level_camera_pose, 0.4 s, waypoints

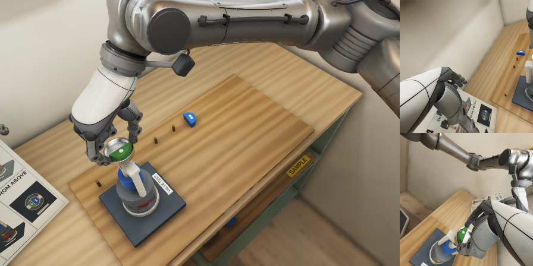R -148 403 266, 0 100 1, -70 0 -71, 27, tips 14 20 134, 17 78 135, 7 48 68, -11 47 60. L -363 400 246, 0 100 0, 19 0 -98, 104, tips 9 10 133, 25 -112 135, 6 -113 135, -11 -113 131. Base. Camera 1491, -2 80 59, 100 2 0
R463601317500600501430500429027t500500500i500500500m500500500r500500500 L409600312500600500519500402104t500500500i500500500m500500500r500500500 B500500500

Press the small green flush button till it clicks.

R463600317500600500429500429032t500497500i499505500m500499511r500497510
